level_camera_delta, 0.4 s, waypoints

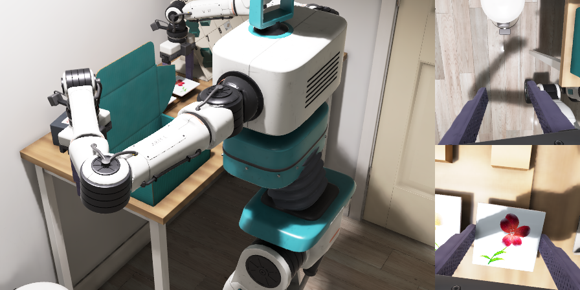R -131 1065 1900, -1 100 0, 60 0 80, 99. L -288 908 1158, 0 100 0, 45 1 89, 64. Base. Camera 1106, 0 57 82, 100 0 0

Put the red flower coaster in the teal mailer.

R505476496500500500489 L500500500500500500500 B500500500
